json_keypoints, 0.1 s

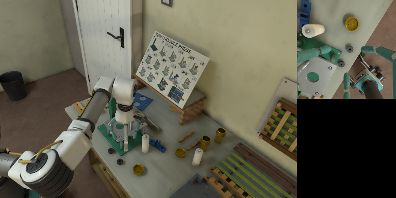R 631 -253 155, -4 -1 -100, -97 -23 4, 79, tips 0 -47 199, 39 23 199, -40 23 199. Base. Camera 441 -853 929, 34 69 -64, 91 -41 4
{"arm": {"points": [636.0, -251.8, 275.2, 679.4, -241.3, 153.3, 582.9, -263.9, 157.4], "thumb": [0.0, -47.2, 199.3], "index": [38.9, 22.7, 199.1], "middle": [-39.6, 23.1, 199.2]}, "base": [0.0, 0.0, 0.000]}

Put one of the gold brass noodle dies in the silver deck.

{"arm": {"points": [657.9, -304.3, 245.3, 699.9, -295.6, 124.4, 611.5, -314.3, 126.2], "thumb": [0.0, -40.6, 198.8], "index": [30.9, 18.2, 198.1], "middle": [-31.6, 18.6, 198.2]}, "base": [0.0, 0.1, 0.000]}
